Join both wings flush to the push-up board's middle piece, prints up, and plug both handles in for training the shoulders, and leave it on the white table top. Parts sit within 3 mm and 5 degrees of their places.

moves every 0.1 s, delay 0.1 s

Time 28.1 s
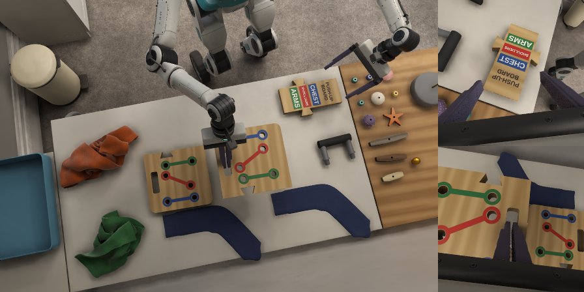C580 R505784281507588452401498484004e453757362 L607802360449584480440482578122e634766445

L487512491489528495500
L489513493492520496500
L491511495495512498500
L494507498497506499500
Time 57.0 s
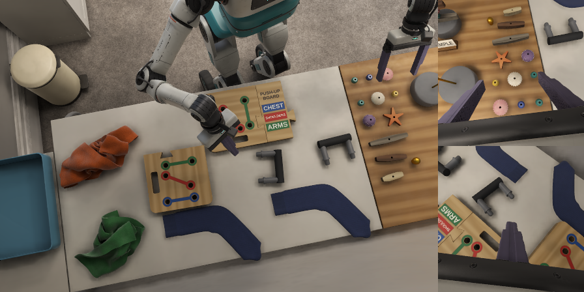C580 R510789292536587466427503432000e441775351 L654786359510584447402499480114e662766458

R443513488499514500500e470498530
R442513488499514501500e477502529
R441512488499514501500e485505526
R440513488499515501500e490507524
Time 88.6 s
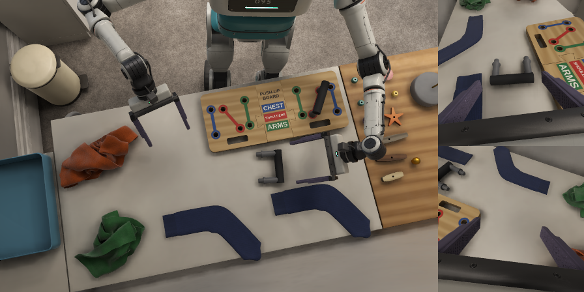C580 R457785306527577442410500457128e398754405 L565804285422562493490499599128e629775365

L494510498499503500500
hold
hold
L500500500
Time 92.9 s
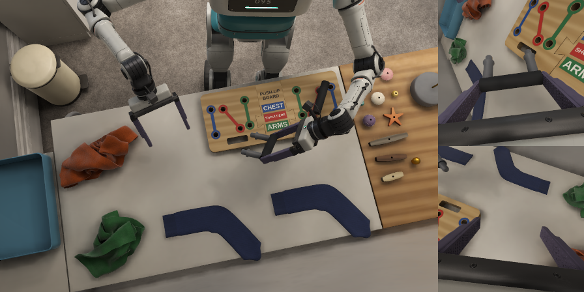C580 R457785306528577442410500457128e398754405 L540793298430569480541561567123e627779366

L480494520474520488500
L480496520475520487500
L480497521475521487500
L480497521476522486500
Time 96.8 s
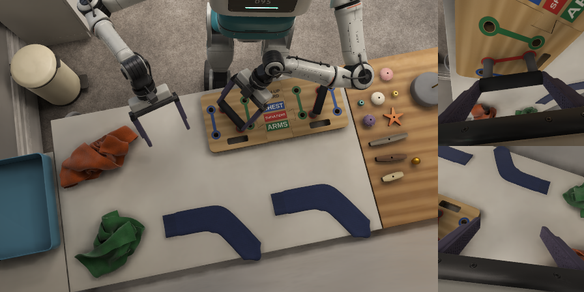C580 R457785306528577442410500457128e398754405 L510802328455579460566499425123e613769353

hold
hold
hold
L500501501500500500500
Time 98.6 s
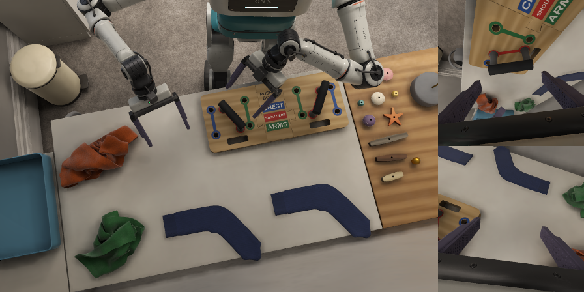C580 R457785306528576442410500457128e398753405 L518784336454579459566500425128e617761351

hold
hold
hold
hold
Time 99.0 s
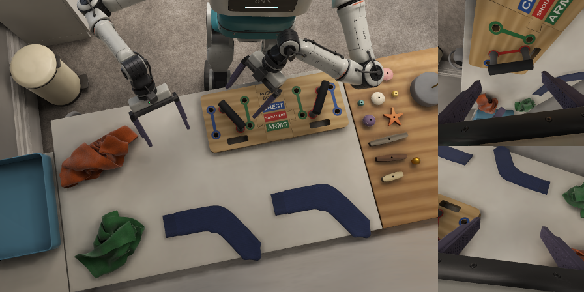C580 R457785306528577442410500457128e398753405 L518784336454579459566500425128e617761351

hold
hold
hold
hold
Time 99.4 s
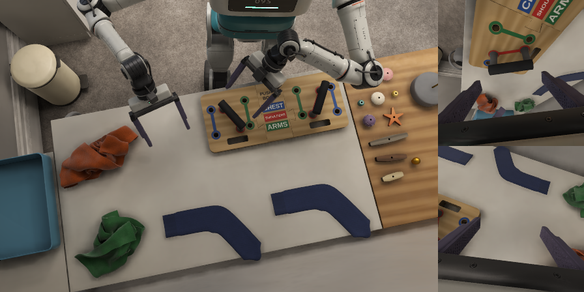C580 R457785306528577442410500457128e398753405 L518784336454579459566500425128e617761351

done
